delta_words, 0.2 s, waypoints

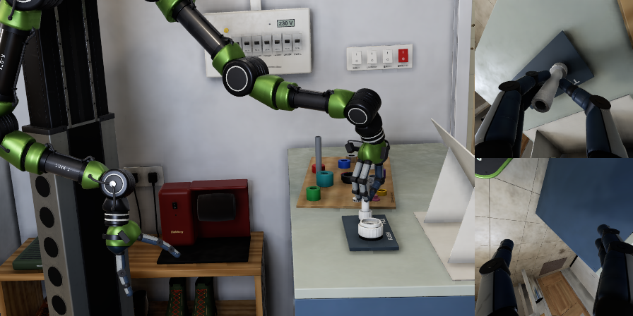R -250 666 1458, 55 83 -4, 78 -50 38, 126, tips 0 -75 146, 12 74 147, -12 74 147. L 307 535 1575, -19 97 -15, 74 25 63, 11, tips 0 15 145, 12 -13 146, -12 -11 146. Base. Camera 1500, -1 26 97, 100 5 0

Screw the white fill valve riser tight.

R right 0t500500500i500500500m500500500 L left 1 ccw 5 tipright 1 open 3t500502500i500498500m500498500 B500500500
